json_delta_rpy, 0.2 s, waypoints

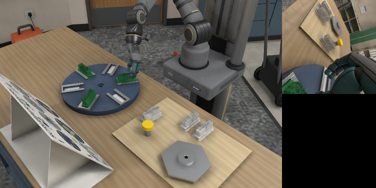R 437 -40 90, 31 -15 -94, 45 89 0, 38, tips 13 14 104, 18 64 106, 3 64 105. Base. Camera 1036 654 726, -53 -56 -63, -73 69 0

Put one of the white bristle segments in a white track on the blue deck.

{"arm": {"position": {"x": 17.7, "y": 67.6, "z": 2.4}, "rotation": {"roll": 0.4, "pitch": 0.6, "yaw": 6.2}, "grip": 0.48, "thumb": {"thumb_x": 0.1, "thumb_y": -1.3, "thumb_z": 0.0}, "index": {"index_x": 0.1, "index_y": 0.2, "index_z": 0.0}, "middle": {"middle_x": 0.0, "middle_y": 1.0, "middle_z": -0.1}}}
